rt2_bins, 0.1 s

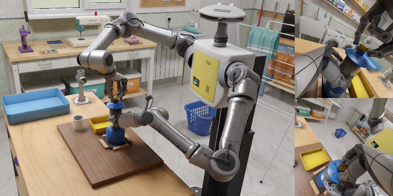R 567 -27 268, 1 0 -100, -83 -55 -1, 34, tips 14 25 135, 26 75 136, 6 75 135, -11 44 71. L 565 -17 164, 10 -88 -46, -99 -11 -1, 42, tips 12 -11 134, 16 -90 136, 7 -49 67, -11 -47 60. Base. Camera 919 1141 818, -36 -84 -41, -92 38 4

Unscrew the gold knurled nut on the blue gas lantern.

0 128 128 128 128 128 85 171 128 128 128 128 128 128 128 128 128 128 128 128 128 128 128 128 128 128 189 128 128 128 128 128 128 128 128 128 128 128 128 128 128 128
